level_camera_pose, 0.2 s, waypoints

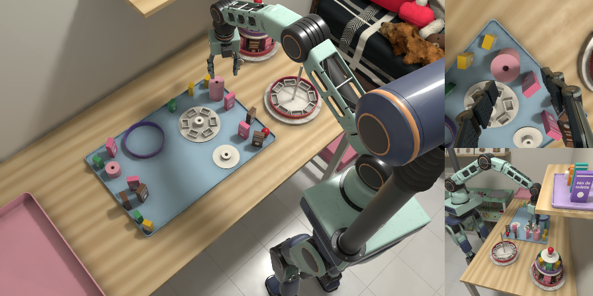R 28 1213 992, 1 100 0, 98 -1 19, 70. Base. Camera 1374, 2 87 49, 100 -2 0
R507803498501600500598499519070 B500500500

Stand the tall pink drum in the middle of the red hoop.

R502809499500600500598500518070
